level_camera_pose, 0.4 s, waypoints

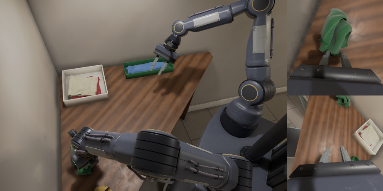R 89 703 714, -44 80 -40, -88 -30 36, 34. L -187 840 305, -9 99 4, 75 5 66, 36. Base. Camera 889, 3 78 62, 100 -4 0
R522676429456580460412470536034 L453710326491599504575505566036 B500500500

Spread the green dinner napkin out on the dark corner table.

R535673421445564447419474552034 L453714326
